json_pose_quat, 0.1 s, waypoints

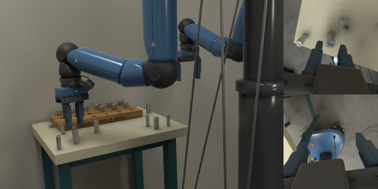R 525 -182 140, 0 0 -100, 0 -100 0, 94. L 325 400 73, 0 0 -100, 24 -97 0, 32. Base. Camera -715 649 358, 89 -42 -19, -44 -90 -5
{"right": {"position": [0.525, -0.182, 0.140], "rotation": [0.000, 1.000, 0.000, 0.000], "gripper": 0.094}, "left": {"position": [0.325, 0.400, 0.073], "rotation": [0.000, -0.993, -0.119, -0.002], "gripper": 0.032}, "base": [0.000, 0.000, 0.000]}

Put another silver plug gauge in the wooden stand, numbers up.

{"right": {"position": [0.526, -0.182, 0.140]}, "left": {"position": [0.325, 0.400, 0.049], "rotation": [0.001, -0.994, -0.113, -0.002]}}
